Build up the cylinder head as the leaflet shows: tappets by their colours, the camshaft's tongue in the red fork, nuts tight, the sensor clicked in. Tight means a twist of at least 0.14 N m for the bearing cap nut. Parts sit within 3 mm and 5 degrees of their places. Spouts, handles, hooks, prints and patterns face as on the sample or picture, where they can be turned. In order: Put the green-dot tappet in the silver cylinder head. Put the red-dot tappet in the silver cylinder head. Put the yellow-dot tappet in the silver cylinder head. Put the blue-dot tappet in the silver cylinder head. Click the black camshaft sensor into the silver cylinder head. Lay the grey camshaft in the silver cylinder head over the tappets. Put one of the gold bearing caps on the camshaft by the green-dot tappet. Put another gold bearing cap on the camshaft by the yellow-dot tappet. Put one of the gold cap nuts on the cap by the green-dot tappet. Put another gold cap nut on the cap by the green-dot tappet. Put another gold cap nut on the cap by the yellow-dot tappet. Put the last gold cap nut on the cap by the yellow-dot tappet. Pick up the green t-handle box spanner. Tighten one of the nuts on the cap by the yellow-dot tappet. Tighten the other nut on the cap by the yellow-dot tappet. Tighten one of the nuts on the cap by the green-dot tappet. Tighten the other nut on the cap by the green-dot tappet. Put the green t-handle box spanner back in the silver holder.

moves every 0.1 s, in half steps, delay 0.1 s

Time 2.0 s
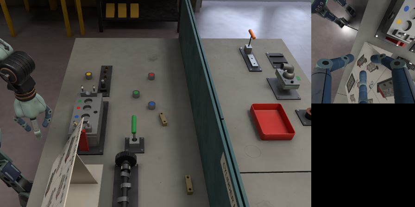C542 R408684423500600500600500491038t500471645i522513644m478513644e334584447

hold
B501501501
B502504504
B504509507
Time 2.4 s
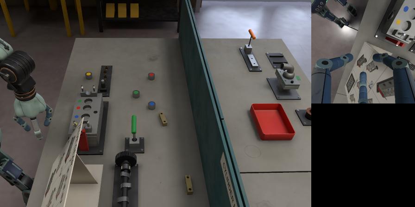C542 R408684423500600500600500491052t500465646i529517646m471517646e334584447

B506514511
B508518515
B509521518
B511525521
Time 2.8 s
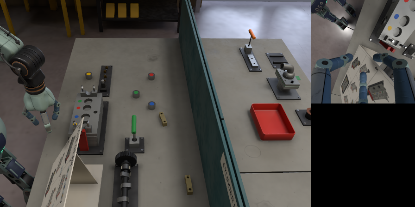C542 R414684432500600500600500495053t500465646i529517646m471517646e338584452

B513528524
B514531526
B514533528
B515535529
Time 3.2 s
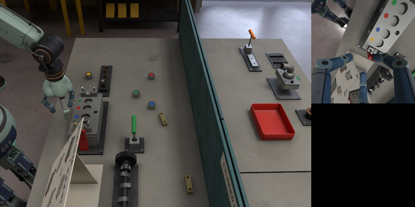C542 R425684449500600500600500503053t500465646i529517646m471517646e347584462

B516537531
B517538532
B517538532
B516538532
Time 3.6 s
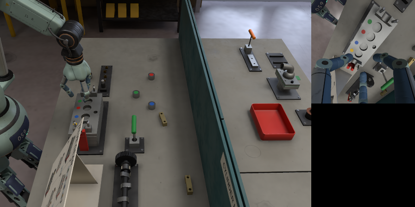C542 R437684472500600500599500512053t500465646i529517646m471517646e358584478

B516538532
B515536530
B515534529
B514532527
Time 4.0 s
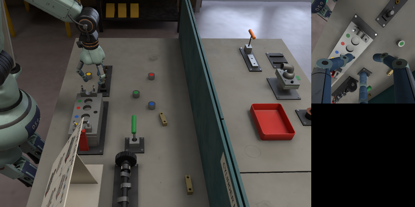C542 R446684497500600500598500521053t500465646i529517646m471517646e367584494

B513529524
B511526522
B510522519
B508519516
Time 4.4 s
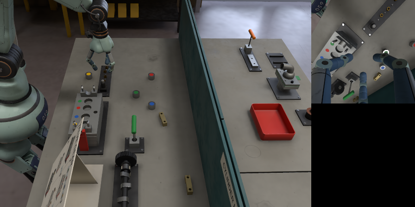C542 R452684516500600499596500528053t500465646i529517646m471517646e374584508

B507515513
B505510509
B503506505
hold
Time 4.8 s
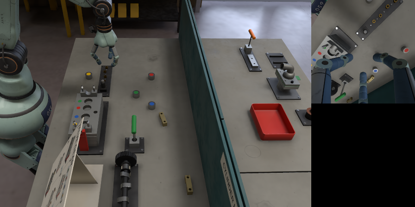C542 R454684525500600499595500532053t500465646i529517646m471517646e377584516

hold
R513510500
R529524504
R545544506
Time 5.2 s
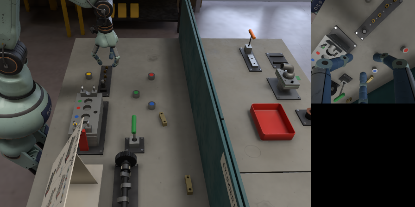C542 R456686525500600500595500532053t500465646i529517646m471517646e378585517

R557560507
R570576507
R576590509
R574596508
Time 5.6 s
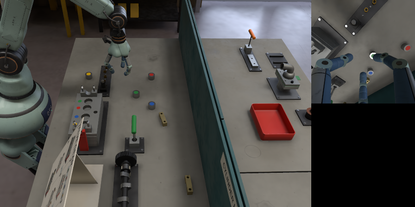C542 R470700527499600500595501532053t500465646i529517646m471517646e394590518

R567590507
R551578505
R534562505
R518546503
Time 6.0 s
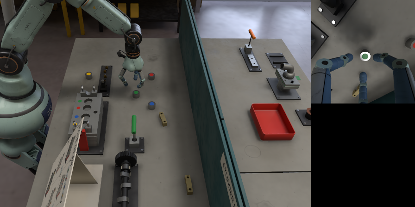C542 R483718528499600500595501532053t500465646i529517646m471517646e413602521

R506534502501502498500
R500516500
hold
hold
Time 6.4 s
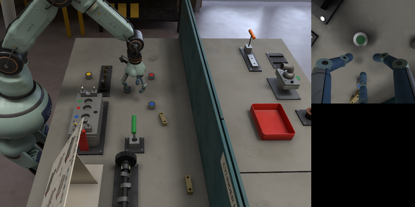C542 R484724529500600500595500531053t500465646i529517646m471517646e418606521

R500500500
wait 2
R496490502500504500500
R491478506500510500500
R482478511500520500500
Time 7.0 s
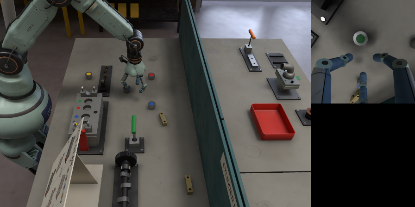C542 R484723529500600500595500530053t500465646i529517646m471517646e418605521

R474484515500530500500
R470492520500536500500
R468500519499538502500
R472508517499534502500
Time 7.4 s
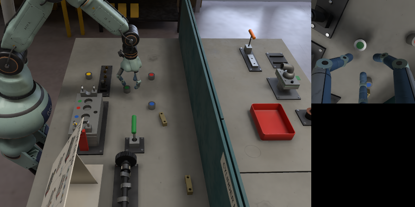C542 R479720532500600500600500510053t500465646i529517646m471517646e413602522

R479516514500526500500
R490522507
R496522502500504500500
R500514500
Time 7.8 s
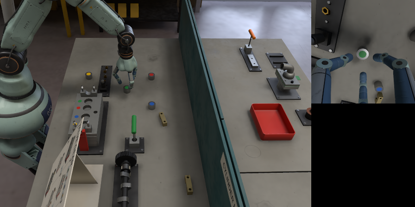C542 R474723535500600499600500491053t500465646i529517646m471517646e412601523

R500506500
hold
hold
R499510502
